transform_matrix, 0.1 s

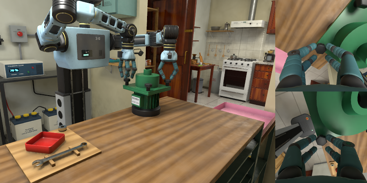R 385 20 1078, -1 0 -100, 95 -31 -1, 23, tips 19 -19 131, 19 20 131, -19 19 131, -19 -19 131. L 545 156 1077, 0 0 -100, -83 -55 0, 21, tips 19 19 131, 19 -19 131, -19 -19 131, -19 19 131. Base. Camera 1072 -701 1253, -63 74 -25, 76 65 3
right matrix: 0.312 0.950 -0.006 0.385 0.950 -0.312 -0.002 0.020 -0.004 -0.005 -1.000 1.078; gripper: 0.023; thumb: 0.019 -0.019 0.131; index: 0.019 0.020 0.131; middle: -0.019 0.019 0.131; ring: -0.019 -0.019 0.131
left matrix: 0.555 -0.832 0.002 0.545 -0.832 -0.555 0.000 0.156 0.001 -0.002 -1.000 1.077; gripper: 0.021; thumb: 0.019 0.019 0.131; index: 0.019 -0.019 0.131; middle: -0.019 -0.019 0.131; ring: -0.019 0.019 0.131
base: 0.000 0.000 0.000

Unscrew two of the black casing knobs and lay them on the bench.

right matrix: 0.784 0.621 0.000 0.385 0.621 -0.784 -0.001 0.019 -0.001 0.001 -1.000 1.075; thumb: 0.019 -0.020 0.131; ring: -0.019 -0.019 0.132
left matrix: 0.009 -1.000 0.001 0.545 -1.000 -0.009 -0.001 0.157 0.002 -0.001 -1.000 1.075; gripper: 0.022; index: 0.019 -0.020 0.131; ring: -0.019 0.020 0.130
